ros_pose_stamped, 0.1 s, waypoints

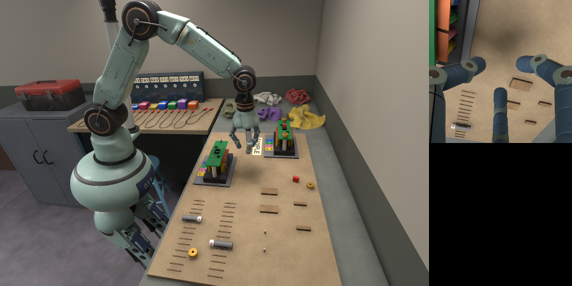R 490 46 993, 0 0 -100, 97 -23 0, 41, tips 0 -28 147, 25 15 147, -25 15 146. Base. Camera 570 -714 1455, -22 84 -50, 97 20 -9
pose: {position: {x: 0.4897, y: 0.0459, z: 0.9933}, orientation: {x: -0.783, y: -0.622, z: -0.001, w: 0.002}}
gripper: {position: 0.0413}
thumb: {thumb_x: 0.0000, thumb_y: -0.0277, thumb_z: 0.1468}
index: {index_x: 0.0254, index_y: 0.0145, index_z: 0.1466}
middle: {middle_x: -0.0251, middle_y: 0.0145, middle_z: 0.1463}
base: {forward: 0.0000, left: 0.0000, turn_left: 0.000}

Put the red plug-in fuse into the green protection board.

pose: {position: {x: 0.5556, y: 0.0394, z: 0.9844}, orientation: {x: -0.823, y: -0.568, z: -0.003, w: -0.002}}
gripper: {position: 0.0296}
thumb: {thumb_x: 0.0000, thumb_y: -0.0222, thumb_z: 0.1468}
index: {index_x: 0.0213, index_y: 0.0120, index_z: 0.1465}
middle: {middle_x: -0.0191, middle_y: 0.0108, middle_z: 0.1463}
base: {forward: -0.0007, left: -0.0001, turn_left: 0.000}
